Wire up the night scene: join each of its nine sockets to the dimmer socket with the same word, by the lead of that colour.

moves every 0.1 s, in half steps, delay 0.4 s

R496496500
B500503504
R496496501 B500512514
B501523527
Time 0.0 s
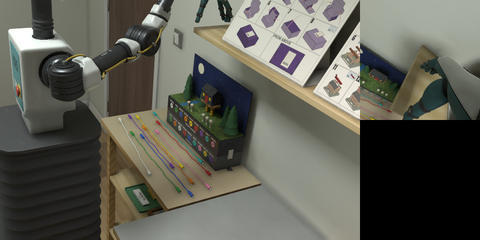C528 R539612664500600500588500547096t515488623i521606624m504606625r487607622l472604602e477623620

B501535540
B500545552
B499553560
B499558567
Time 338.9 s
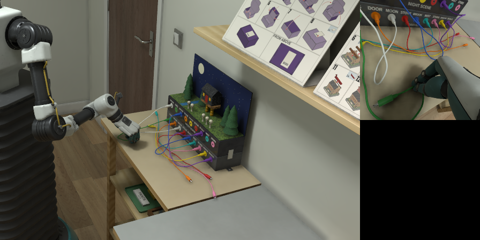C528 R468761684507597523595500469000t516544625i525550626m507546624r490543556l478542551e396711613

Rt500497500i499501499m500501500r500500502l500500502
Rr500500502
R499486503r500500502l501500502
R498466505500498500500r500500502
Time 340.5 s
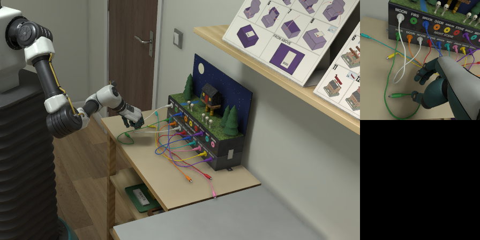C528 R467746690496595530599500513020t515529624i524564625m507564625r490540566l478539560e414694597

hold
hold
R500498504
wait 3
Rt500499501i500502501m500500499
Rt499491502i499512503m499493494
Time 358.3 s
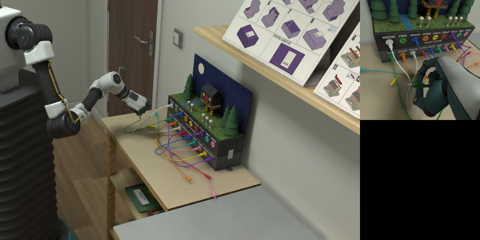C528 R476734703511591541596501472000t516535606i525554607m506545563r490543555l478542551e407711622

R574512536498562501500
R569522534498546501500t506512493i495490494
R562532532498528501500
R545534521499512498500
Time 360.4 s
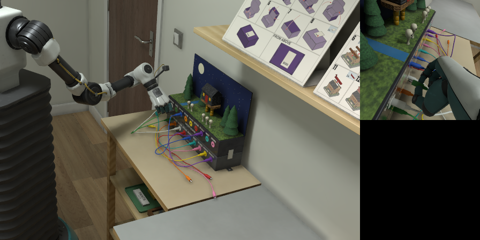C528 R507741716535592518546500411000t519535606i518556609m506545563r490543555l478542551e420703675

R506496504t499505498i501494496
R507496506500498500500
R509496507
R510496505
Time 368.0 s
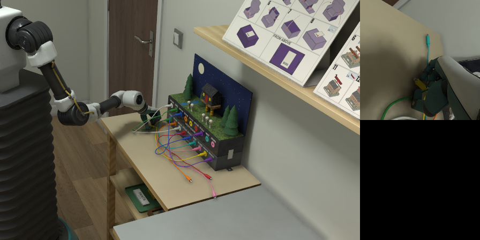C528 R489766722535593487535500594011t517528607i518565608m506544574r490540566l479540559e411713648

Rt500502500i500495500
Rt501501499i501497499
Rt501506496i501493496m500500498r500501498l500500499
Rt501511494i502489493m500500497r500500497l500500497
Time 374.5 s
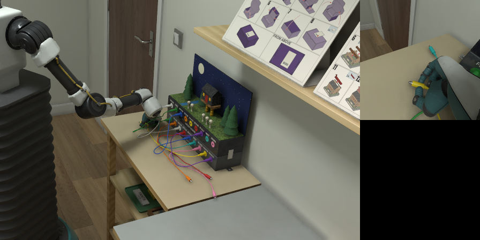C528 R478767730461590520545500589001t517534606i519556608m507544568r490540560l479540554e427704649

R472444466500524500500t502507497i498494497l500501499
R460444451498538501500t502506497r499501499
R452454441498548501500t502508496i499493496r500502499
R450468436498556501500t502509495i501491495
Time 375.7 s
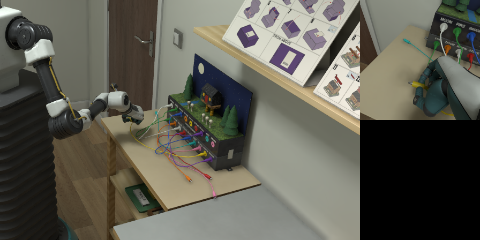C528 R463752707480590538590501543000t517534606i519555608m507545563r490543556l478542551e410704608

R524468441496568501500
R536462448496570501500
R547458454496570500500
R552456456496570500500
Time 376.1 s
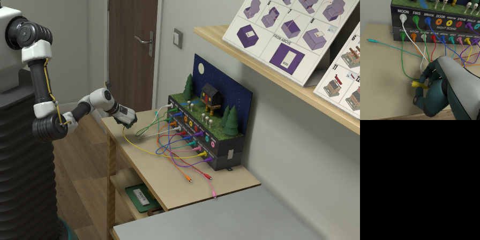C528 R460748693500591542600501498000t517534606i519555608m507545563r490543556l478542551e399704602

R563458463496568500500
R576460470496570500500
R593466486496564500500
R608474501496552501500
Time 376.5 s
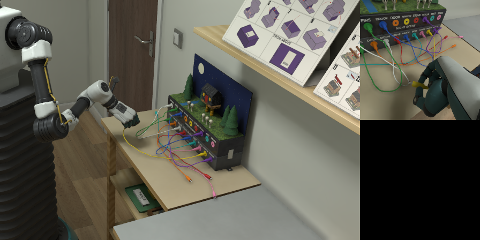C528 R467741682518591537588502453000t517534606i519555608m507545563r490543556l478542551e401705604

R615484515498534501500
R617490526
R615500531
R611508532
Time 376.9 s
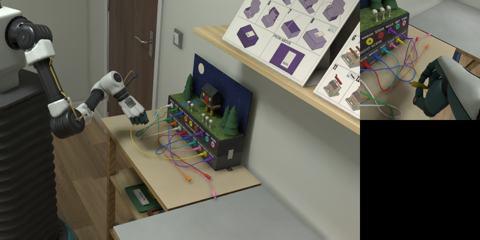C528 R482733675532592524559500419000t517534606i519555608m507545563r490543556l478542551e415705614

R598520531
R575532527499500498500
R549538522
R527532515
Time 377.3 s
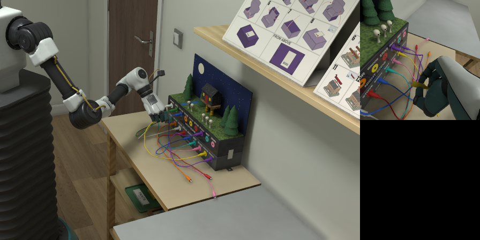C528 R505732678534592518546500411000t517534606i519555608m507545563r490543556l478542551e427703631

R512520508
Rt501511495i502490494
R498500501t500507497i501493496
Rt500506498i501494497
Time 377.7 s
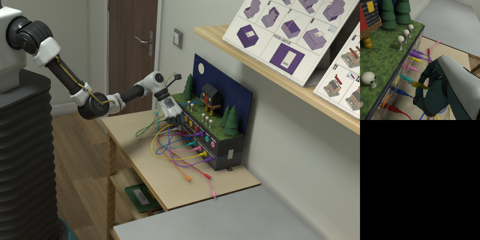C528 R522738683534592518546500411000t517535606i519555608m507545563r490543556l478542551e431701646

Rt501506497
hold
R498496501501506502500
R500496500499512503500
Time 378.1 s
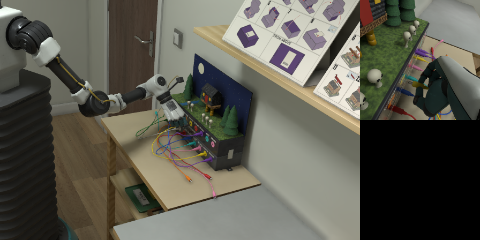C528 R523741684535592518546500411001t516534606i519555608m507545563r490543556l478542551e431701649

R503496501497516503500
R504496505497514503500
R507496506
R508496505
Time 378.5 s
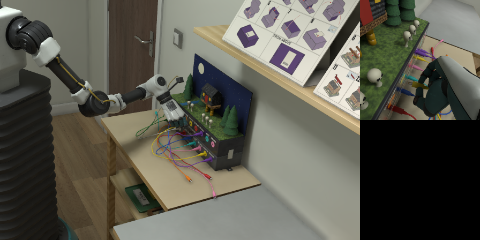C528 R523741684535592518545500411001t516534607i519555608m507545563r490543556l478542551e431701649

R510496505
R511496506
R509494507
hold
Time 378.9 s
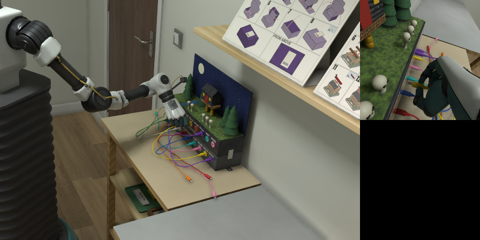C528 R525741685534593513537500407001t516534607i519555608m507545563r490543556l478542551e432699656

Rt501507497i501493496
Rt502508496i502492495
Rt502509495i502491494
R501496502500502500500t503514492i503486491m500500501r500500501l500499501
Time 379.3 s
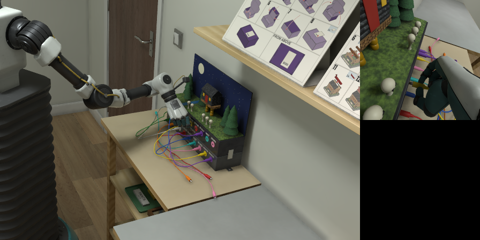C528 R527741686534593513537500407001t516534606i519555608m507545563r490543556l478542551e433698659

R503498503501502497500t504523486i504479484
R506498504501502497500t506530478i507474476
R509496507i507473476
R510492509
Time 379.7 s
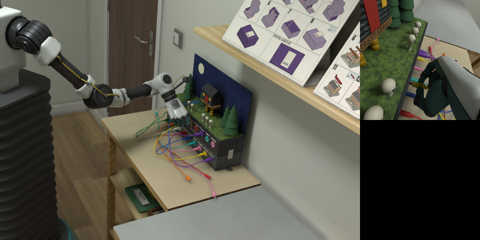C528 R527741686534593513537500407001t516535606i519555608m507545563r490543556l478542551e433698659

R510492509t507528479m500500499r500500499l501500499
R511492511
R511492511
R509494507
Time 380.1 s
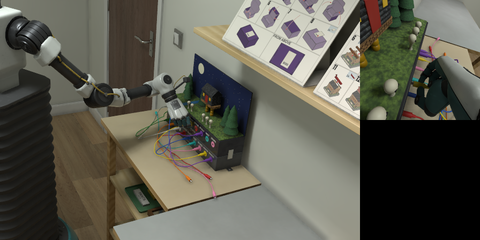C528 R528741687535593513536500407000t514536606i519556608m507545564r490543557l478541552e434697660

hold
hold
R501494502
R495496498500500500500t506521486i505477483
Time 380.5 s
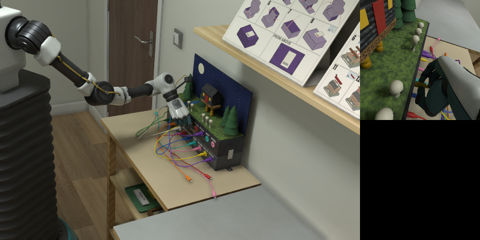C528 R529741687535593513535500406000t514537606i519556608m507545563r490543556l478541551e434696663

R493496498t502508496i502491495
Rt500499500i500501500
Rt499497500i499503500
Rt499495500i499505500
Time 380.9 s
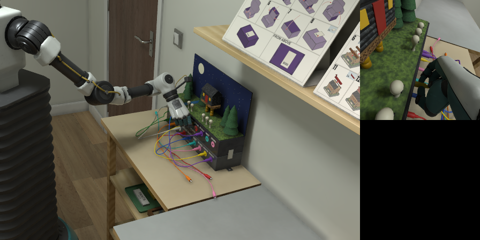C528 R529741687535593513535500406000t514537606i519556608m507545563r490543556l478541551e434696662

Rt501493501i499507499m500499505r500498504l500500503
Rt503497500m500499506r500499504l500499503
Ri500502500m499500506r500498507l501498506
R497492497m499500506l500499504
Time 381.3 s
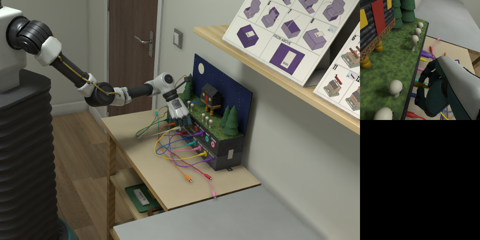C528 R529741687535593513535500406002t514535606i519558608m507545563r490543556l478541551e434697662

R489474494t501501500m500500505r500500503l500500503
R479452489498496501500t501498500i500501500r500500502l500500502
R466440483484476504500m500500502r500500502
R458444480471456507500
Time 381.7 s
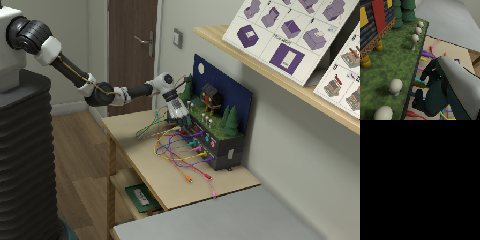C528 R528741687535593513535500406009t516530606i518565608m507544568r490541560l479540555e434697662

R455456479462444508500r500500501l500500501
R454466481461442511500
R457474484465448509500r500500501
R461480487471458507500
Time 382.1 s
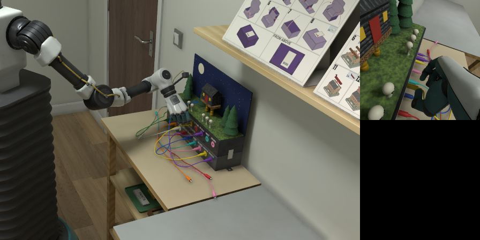C528 R525734686533594512541497409010t517529606i518565608m506544573r490541565l478539558e434698655

R468486489479470506500
R476490492486478503500
R485492495
R493494498498496501500
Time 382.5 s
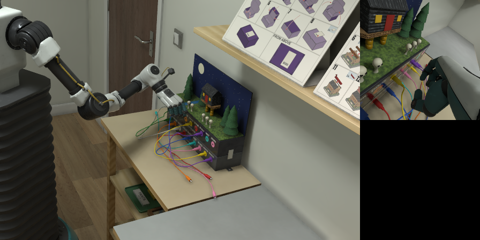C528 R516727681525597499572481433011t517528606i518565608m506544574r490541566l478539559e431701642

hold
hold
hold
hold
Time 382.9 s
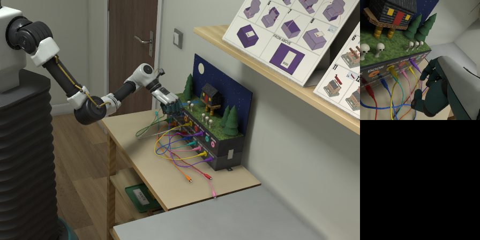C528 R511726679523597492582476448011t517528606i518565608m506544574r490540566l478539559e429702635

R498498501
R499498503
hold
hold
hold
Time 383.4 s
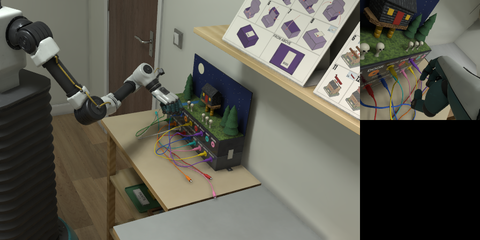C528 R511726679523597492582476448011t517528606i518565608m506544574r490540566l478539559e429701635

hold
B499496498
B497489494
R501498497 B494481490
B492474487
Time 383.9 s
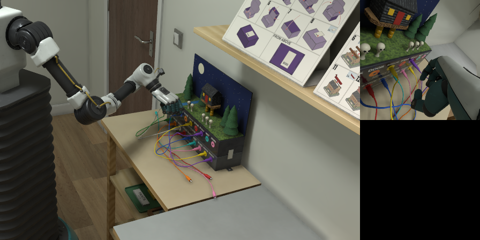C528 R512726680523597492582476448011t517528606i518565608m506544574r490540566l478539559e429702635

B490469484
B488465482
B487462480
B488460480
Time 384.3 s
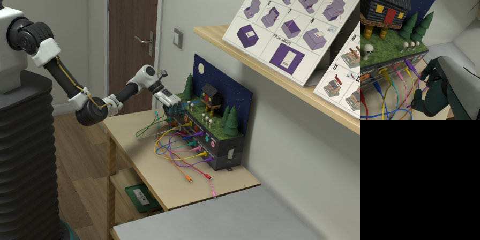C528 R516726672523597491581476446011t517528606i518565608m506544574r490540566l478539559e432701631

B488461480
B488463481
B489467483
B491473486
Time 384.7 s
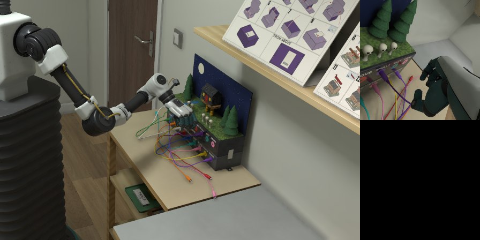C528 R527726650522597490578476442011t517528606i518565608m506544574r490540566l478539559e440701614

B494479489
B496486492
hold
hold
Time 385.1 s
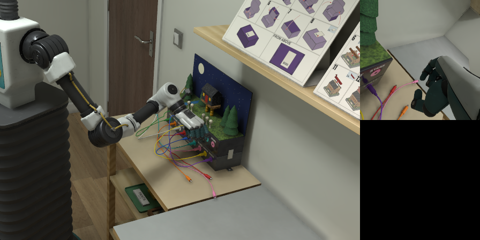C528 R537726628521597489575477438011t517528606i518565608m506544574r490540566l478539559e449702597

hold
hold
hold
hold
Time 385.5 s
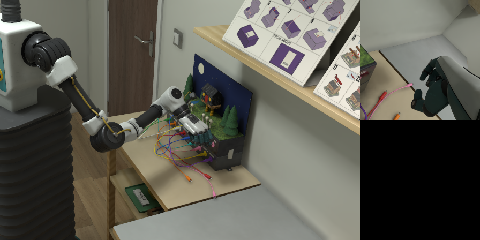C528 R539726621521597489574477437011t517528606i518565608m506544574r490540566l478539559e451702589

hold
hold
hold
hold
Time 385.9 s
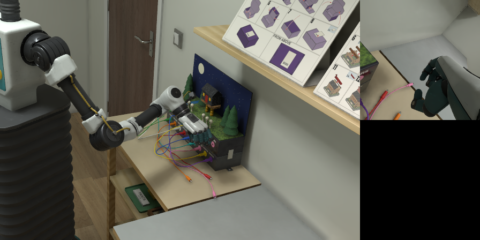C528 R539726621521597489574476437011t517528606i518565608m506544574r490540566l478539559e451702590

hold
R494512500494490502500
R489526500485478506500
R484544502476460509500
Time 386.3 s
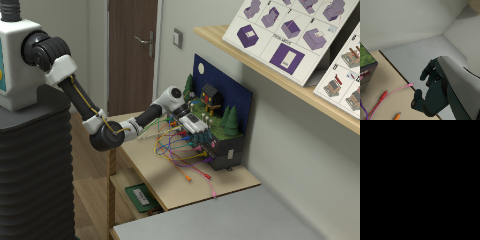C528 R539726621521597489574476437011t517528606i518565608m506544574r490540566l478539559e452702589

R480550503467448515500
R480554503463442516500
R482550503463440514500
R482550503463440514500
